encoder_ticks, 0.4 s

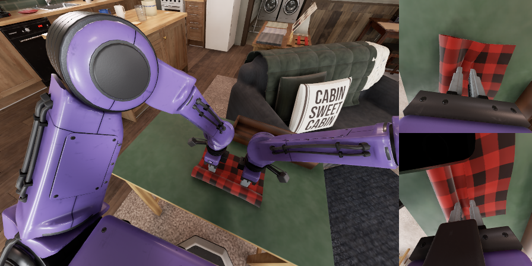R joints 134 9 40 113 -38 -52 -4, 412 -54 43, 0 0 -100, 100 -9 0, 22. L joints 146 -9 24 113 0 -39 -52, 425 78 42, -1 0 -100, 100 -10 -1, 18. Torso joints 677. Base. Camera 123 27 591, 62 23 -75, 35 -94 0
3570,2154,2505,3336,1621,1452,2000,22,3714,1941,2317,3331,2050,1603,1453,18,677,0,0,2048

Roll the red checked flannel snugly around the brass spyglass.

3594,2195,2546,3383,1610,1411,1915,30,3766,1991,2351,3387,2001,1584,1373,28,677,0,0,2048
